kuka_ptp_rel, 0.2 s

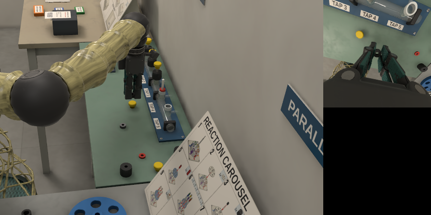R joints 114 41 75 114 -72 -85 61, 652 -101 114, -1 0 -100, 14 -99 0, 17. Torso joints 471. Camera 616 -1268 881, 9 81 -58, 100 -7 7

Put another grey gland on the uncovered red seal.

PTP_REL {A1 -0.06, A2 -3.81, A3 0.70, A4 -6.01, A5 1.25, A6 -1.02, A7 -2.09}
GRIP(11.8)
SET_torso({t1 1.8})
